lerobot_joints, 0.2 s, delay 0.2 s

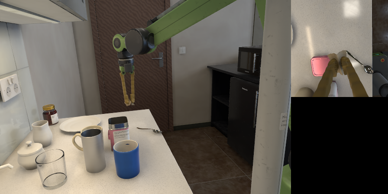R joints -39 19 111 -1 89 33, 587 433 142, 1 0 -100, 10 -99 0, 6. Torso joints 184. Camera -341 500 417, 95 -14 -28, -17 -98 -6
{"j1.pos": -39.1, "j2.pos": 18.7, "j3.pos": 111.4, "j4.pos": -0.9, "j5.pos": 89.2, "j6.pos": 33.3, "grip.pos": 6, "t1.pos": 183.9}

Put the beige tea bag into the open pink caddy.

{"j1.pos": -46.5, "j2.pos": 13.4, "j3.pos": 110.4, "j4.pos": -1.1, "j5.pos": 88.9, "j6.pos": 43.5, "grip.pos": 7, "t1.pos": 183.9}
